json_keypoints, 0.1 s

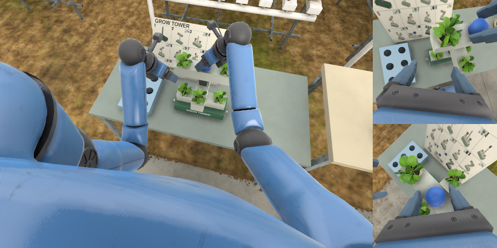R 630 146 331, 24 44 -87, 88 -47 0, 67. L 529 278 324, 51 -16 -85, -29 -96 1, 86. Base. Camera 88 22 891, 41 16 -90, 36 -93 0
{"right": {"points": [601.6, 92.7, 435.2, 591.3, 166.6, 331.5, 668.3, 125.2, 331.2]}, "left": {"points": [468.7, 296.3, 426.2, 514.2, 226.9, 324.7, 544.4, 328.1, 324.0]}, "base": [0.0, 0.0, 0.000]}

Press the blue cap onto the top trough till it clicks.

{"right": {"points": [600.6, 91.1, 439.3, 590.3, 165.0, 335.7, 667.3, 123.5, 335.3]}, "left": {"points": [468.6, 296.2, 426.2, 514.1, 226.8, 324.7, 544.4, 328.0, 324.1]}, "base": [-0.1, -0.2, 0.000]}
